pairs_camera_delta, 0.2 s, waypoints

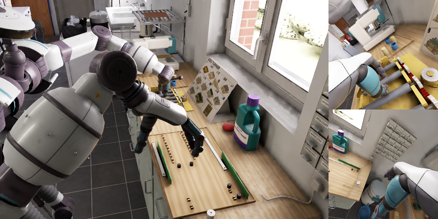R 7 97 692, -1 85 52, 100 -1 4, 119, tips 21 -14 152, 30 130 154, 6 130 155. L -5 -106 1856, -3 81 59, 25 58 -78, 25, tips 22 -35 153, 30 -81 155, 6 -81 155. Base. Camera 922, 1 -85 -52

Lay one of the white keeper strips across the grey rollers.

R: position x=+0 y=+0 z=+0 rotation rx=-0.2 ry=+0.1 rz=-0.1 thumb thumb_x=+0 thumb_y=+0 thumb_z=+0 index index_x=+0 index_y=+0 index_z=+0 middle middle_x=+0 middle_y=+0 middle_z=+0 | L: position x=+0 y=+0 z=+0 rotation rx=+0.3 ry=+0.2 rz=-0.4 grip=+1 thumb thumb_x=+0 thumb_y=+0 thumb_z=+0 index index_x=+0 index_y=+0 index_z=+0 | base forward=+0 left=+0 turn_left=+0.0
